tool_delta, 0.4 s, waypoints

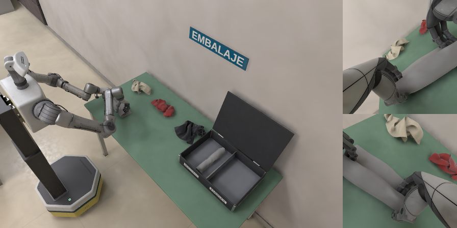R -392 1565 1434, -35 89 -29, 69 45 57, 55, tips 13 15 134, 25 87 135, 7 87 136, -11 87 131. L -514 1573 1581, 11 99 9, -77 14 -63, 33, tips 14 -24 135, 25 -73 136, 7 -73 136, -11 -64 131. Base. Camera 1603, 2 75 67, 100 -2 0

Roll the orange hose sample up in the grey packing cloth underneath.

R500503501484501500499t500500500i500500500m500500500r500500500 L501495499481500500486t503472493i498516496m500509497r500500500 B500500500
